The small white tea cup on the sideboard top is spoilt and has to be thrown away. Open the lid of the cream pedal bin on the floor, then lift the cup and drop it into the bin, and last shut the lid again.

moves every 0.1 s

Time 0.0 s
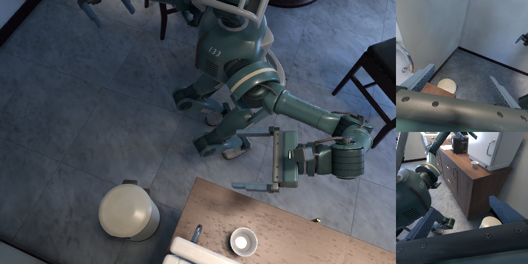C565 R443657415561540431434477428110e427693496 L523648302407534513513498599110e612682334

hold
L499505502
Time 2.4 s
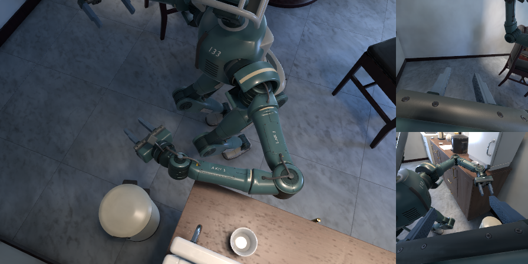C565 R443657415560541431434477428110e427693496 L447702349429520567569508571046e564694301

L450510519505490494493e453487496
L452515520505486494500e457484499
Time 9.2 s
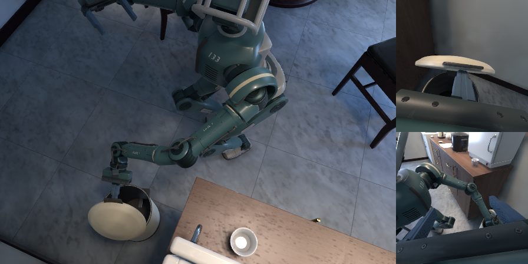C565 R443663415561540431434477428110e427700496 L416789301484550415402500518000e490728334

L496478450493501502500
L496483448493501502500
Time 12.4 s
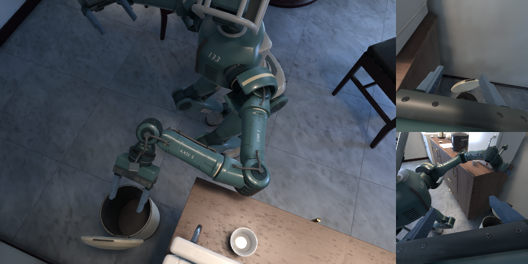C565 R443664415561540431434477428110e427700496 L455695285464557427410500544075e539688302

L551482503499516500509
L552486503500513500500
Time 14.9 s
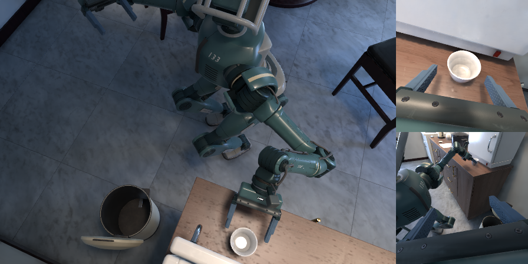C565 R443663415560540431434477428110e427700496 L535704265472558423406500534095e603723325

L493520480500500500490e502502503
L493516482
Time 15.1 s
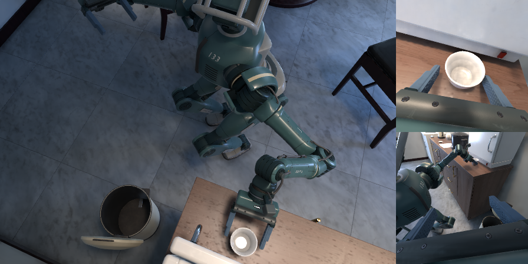C565 R443663415560540431434477428110e427700496 L533709261472558423406500534090e604723326

L494512485500501500460
L496507491500500500460
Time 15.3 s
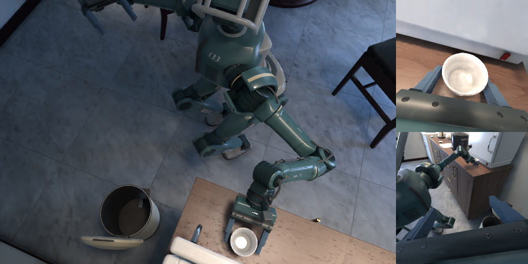C565 R443664415560540431434477428110e427700496 L532711258472558423406500534076e604723325

L499503496500500500460
L499500499500500500460
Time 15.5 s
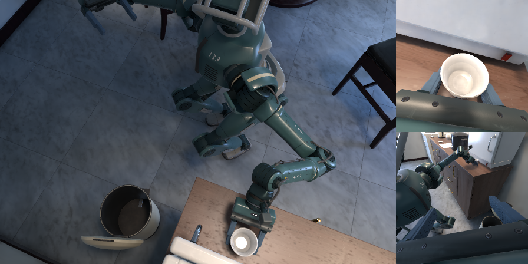C565 R443664415560540431434477428110e427700496 L532711257472558423406500534065e604723325

L500500500500500500490
L500500500500500500490
L500500500500500500490
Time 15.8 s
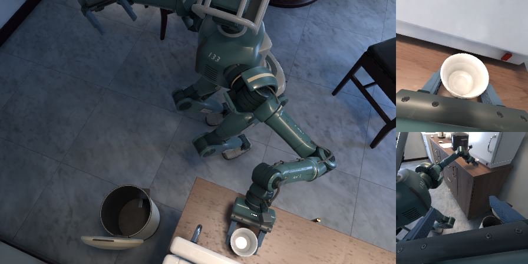C565 R443664415561540431434477428110e427700496 L532711257472558423406500534065e604723325

hold
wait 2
L499492504500501500500
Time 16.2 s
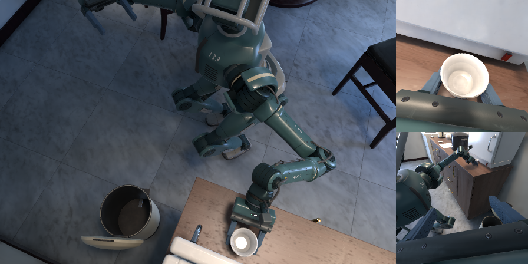C565 R443664415560540431434477428110e427700496 L532711257472558423406500534065e604723325

L497484509500503500500
L489480516500506500500
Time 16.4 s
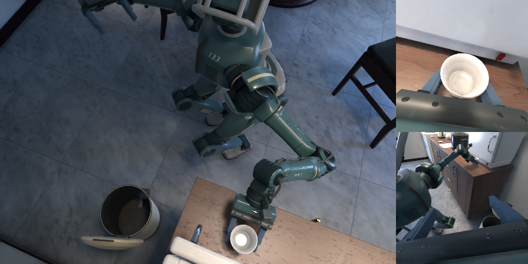C565 R443664415561540431434477428110e427700496 L531707260470558424407500537065e603722324

L479480522500509501500e491495489
L467482528499513500500e488495486
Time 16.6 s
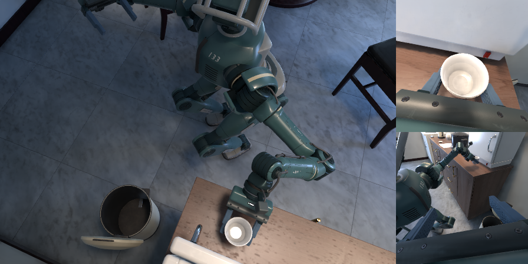C565 R443664415560540431434477428110e427700496 L525703265464557427410499544065e601721322

L459486531499517500500e485492485
L453491532500518500500
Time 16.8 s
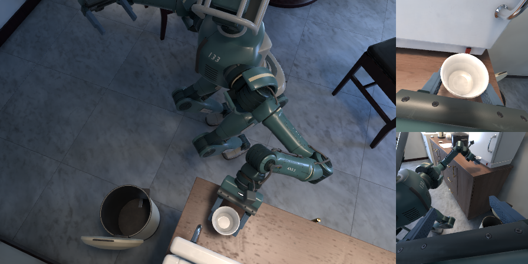C565 R443663415561540431434477428110e427700496 L516700272455557432417500555065e598719319

L451495532501517500500
L450498532500516500500
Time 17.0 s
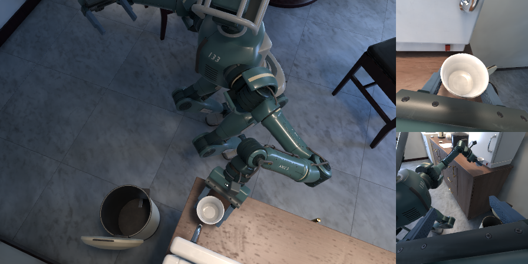C565 R443663415561541431434477428110e427700496 L508699277449558436422500563065e595715315

L450499532500515500500
L451500531500512500500
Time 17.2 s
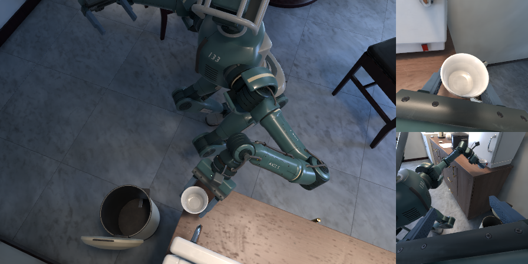C565 R443664415560541431434477428110e427700496 L494699286441558444431500573065e591711312

L451501530500509501500
L452502528
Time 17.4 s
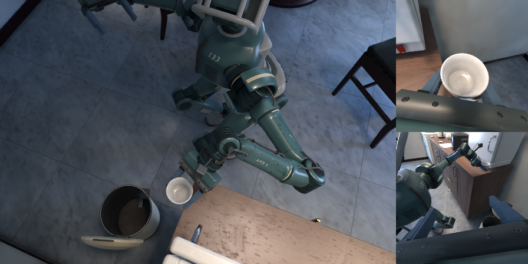C565 R443664415560541431434477428110e427700496 L484699292437557447435500576065e585706308

L452503527500500500500
L453507525500495500500
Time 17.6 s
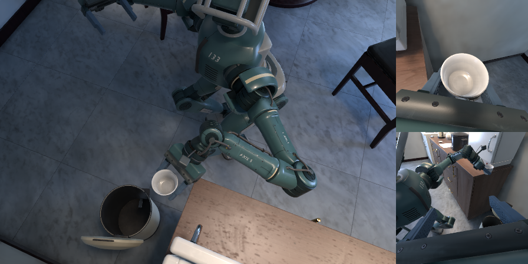C565 R443664415560541431434477428110e427700496 L474700298438557446434500575065e575700304

L454511523501490500500e442469488
L455516520501486500500e435469494
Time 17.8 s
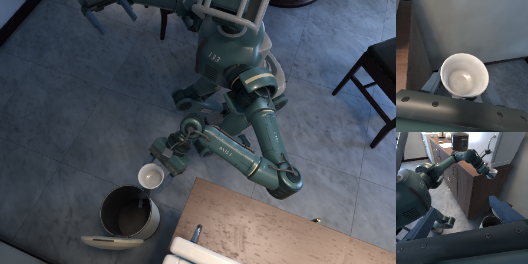C565 R443664415560541431434477428110e427700496 L464703302443558441428500569065e563694301

L457520518500483501500e431474500
L458527517500482500500
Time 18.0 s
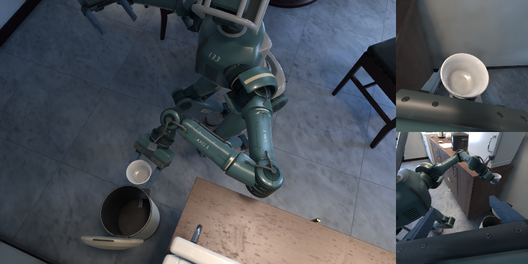C565 R443664415560541431434477428110e427700496 L454709306452558434419500559065e548688301

L460530516500483500500
L462533515500484500500
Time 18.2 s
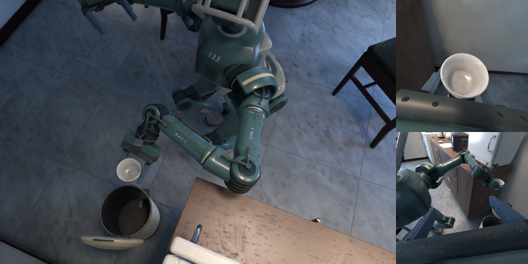C565 R443664415560541431434477428110e427700496 L446715309461558428412500548065e532686304

L463535514500485501500
L464536513500487501500
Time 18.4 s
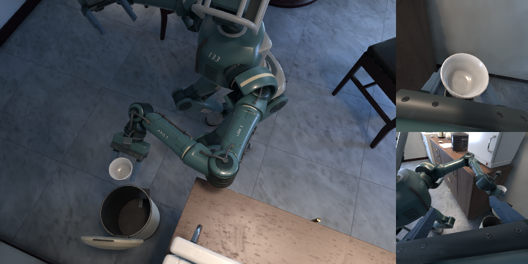C565 R443664415560541431434477428110e427700496 L438723312469557424407499538065e519687308

L464538513500488500500
L465540513500489500500
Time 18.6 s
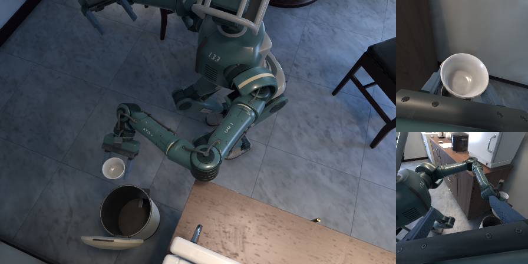C565 R443664415560541431434477428110e427700496 L430732315476557422404500529065e507690313

L467540512500489500500
L468541511501490500500
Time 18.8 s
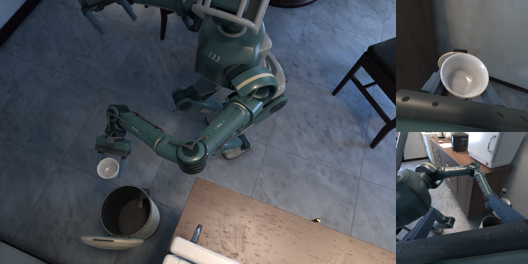C565 R443664415560541431434477428110e427700496 L423740317483557420402500521065e498695320

L469543510501492500500
L471545508500493500500e470525536
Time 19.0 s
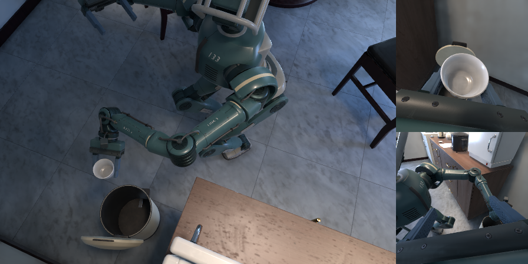C565 R443664415560541431434477428110e427700496 L417750319488558419401500515065e490701327

L472547507500494500500
L474549506
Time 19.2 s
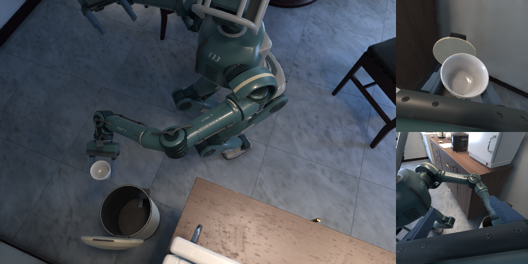C565 R443664415560541431434477428110e427700496 L411760321492557418401500510065e484707336

L477551504500499500500
L483553500500502500500
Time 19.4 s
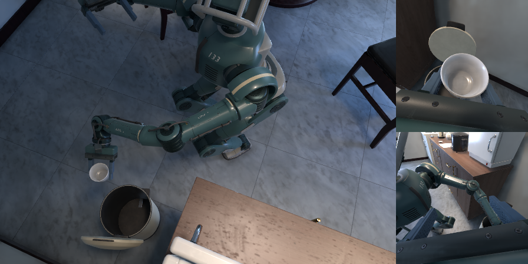C565 R443664415560541431434477428110e427700496 L406771322492557418400500510065e480714344

L489555497501506500500
L497554492501510501500
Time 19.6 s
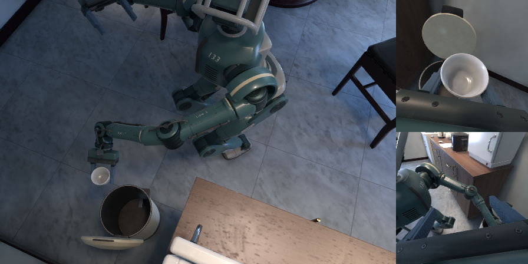C565 R443664415560541431434477428110e427700496 L405782321488557419401500515065e479722349

L504552489500514501500
L511551485500517500500e518516474
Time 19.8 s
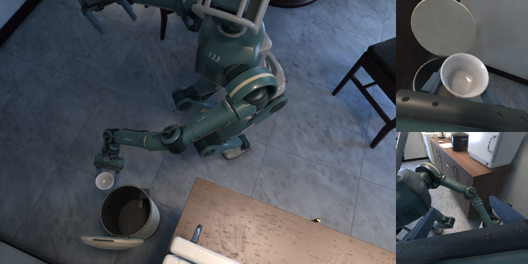C565 R443664415560541431434477428110e427700496 L406794319479557421403500526065e482727347

L516549484501518500500
L520548484501518500500
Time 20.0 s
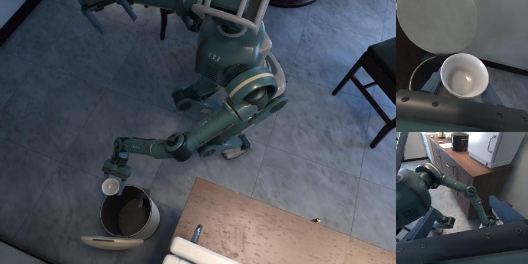C565 R443664415560540431434477428110e427700496 L410804315468557425408499539065e486730341

L521547484500518500500
L519547485500516500500
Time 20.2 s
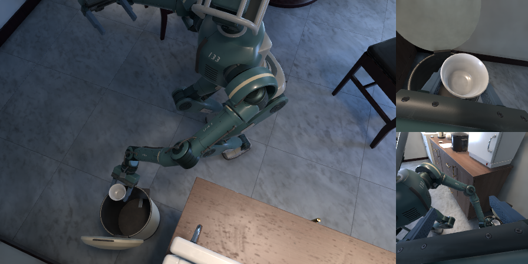C565 R443664415560540431434477428110e427700496 L414814312459557429414500550065e491734335

L517548487500514500500
L514545489500510500500
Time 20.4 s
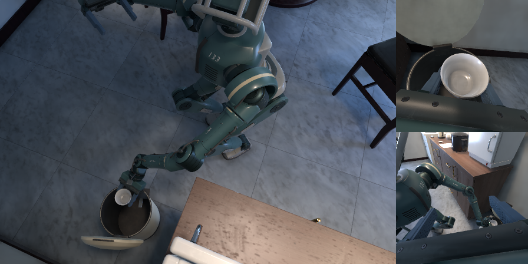C565 R443664415560540431434477428110e427700496 L418825309452557433419500558065e495739334

L509540492500507500500
L504531495
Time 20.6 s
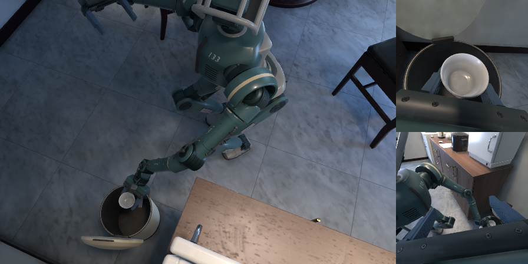C565 R443664415560540431434477428110e427700496 L419833307449557436421500562065e497744337

L502521497500501500525
L501511499
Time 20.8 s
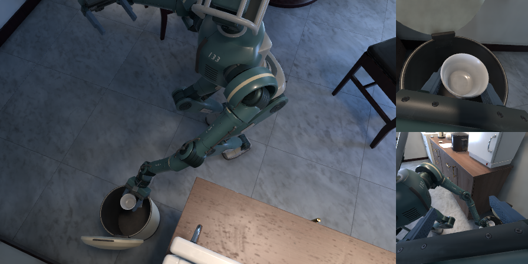C565 R443664415560541431434477428110e427700496 L419836307449557436422500562066e498748341

hold
hold
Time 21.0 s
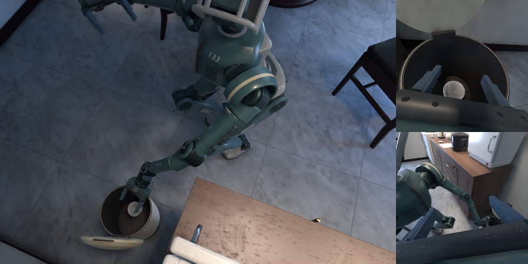C565 R443663415560540431434477428110e427700496 L420837307449557436422500562088e498749342

hold
hold
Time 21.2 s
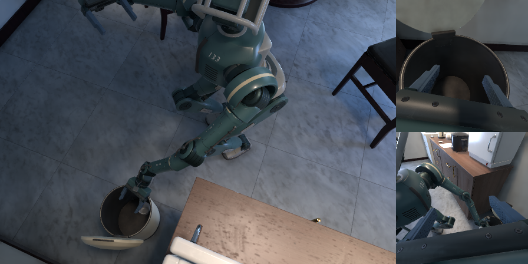C565 R443664415561540431434477428110e427700496 L420837307449557436422500562090e498749342

hold
hold
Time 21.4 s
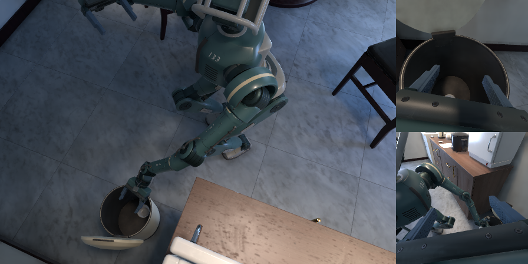C565 R443664415561540431434477428110e427700496 L420837307449557436422500562090e498749342

hold
hold
hold
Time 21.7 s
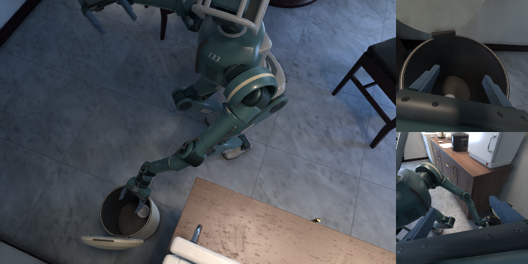C565 R443664415561540431434477428110e427700496 L420837307449557436422500562090e498749342

L497493497499501498500
L495485493497502496500
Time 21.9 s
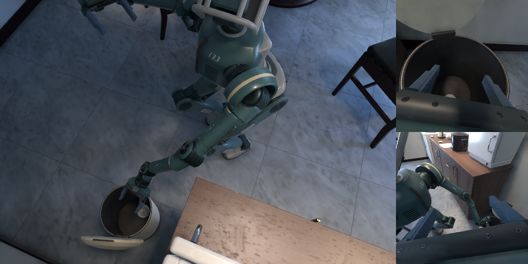C565 R443664415561540431434477428110e427700496 L419836307449558436422501562090e497748341

L492475489495502493500e492480488
L490468487493503490505
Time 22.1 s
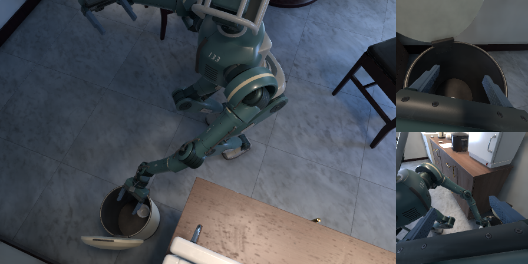C565 R443664415561540431434477428110e427700496 L418833305450557435423505563090e496744338

L488459482492503488500e494475485
L488455480491504486505e495474485
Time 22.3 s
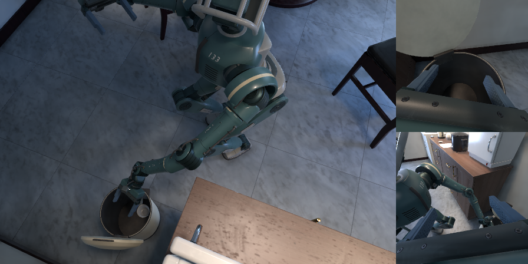C565 R443663415561540431434477428110e427700496 L415822301455557432425518564095e495739335

L487452479491504485500
L487451479491504484505
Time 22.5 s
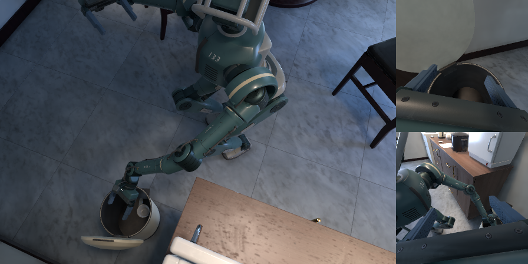C565 R443664415561540431434477428110e427700496 L412812296459557429430530565100e493733332

L489452479492503484500
L490451478492503484505
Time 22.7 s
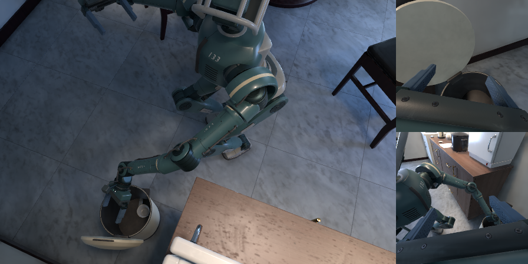C565 R443664415561540431434477428110e427700496 L410802292464558427436542564105e491727331

L492450476493502483500
L495452475494502484500
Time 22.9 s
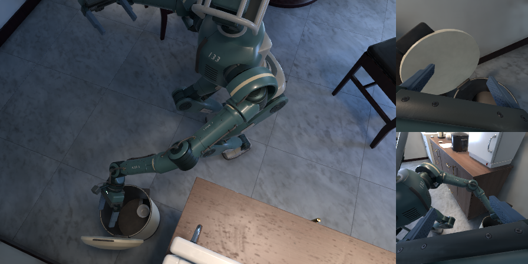C565 R443664415561540431434477428110e427700496 L409794288468557425441550563110e490722331

L499458475495501485500
L504468475495500488500
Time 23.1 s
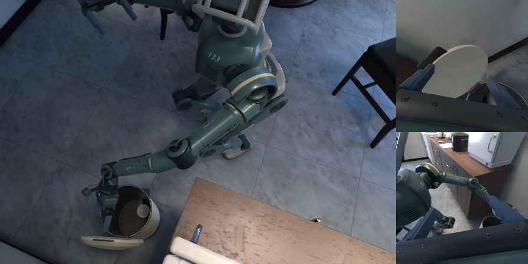C565 R443663415561540431434477428110e427700496 L408781281476558422449561561110e489718330

L506483475496503492500
L506497474497505495500
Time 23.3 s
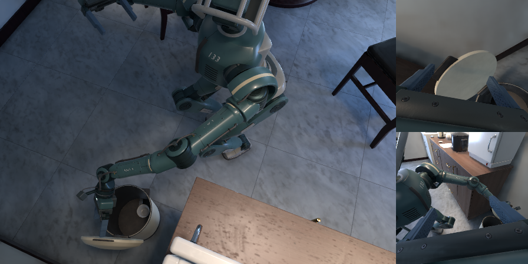C565 R443664415561540431434477428110e427700496 L409777277479557421453565559110e489716329

L501509476498508498500
L496516480499510500500
